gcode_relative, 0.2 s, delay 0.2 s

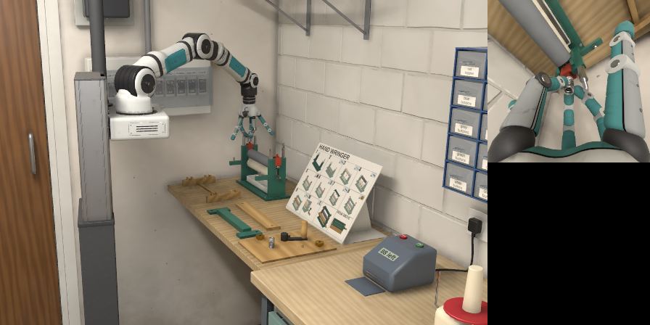R 605 471 1068, 3 3 -100, -17 99 2, 14, tips 0 -15 146, 98 -32 142, 9 12 146, -9 12 146, -100 -32 140. Base. Camera -76 -2045 1598, 24 94 -25, 97 -25 1

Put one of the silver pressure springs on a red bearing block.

G91 G1 X0.0 Y-0.2 Z-4.1 A0.0 B0.0 C0.0 S0.0
